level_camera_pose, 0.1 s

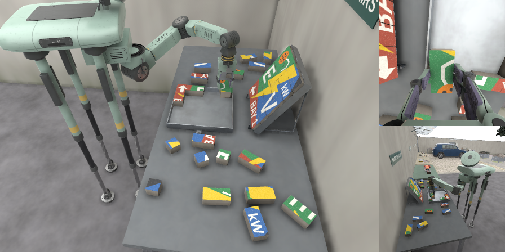R 174 748 1060, 0 100 0, -100 0 -1, 51. Base. Camera 858, -1 71 71, 100 2 0
R543687515500600500400500499051 B500500500

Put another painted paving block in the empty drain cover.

R546687507500600501400500510043
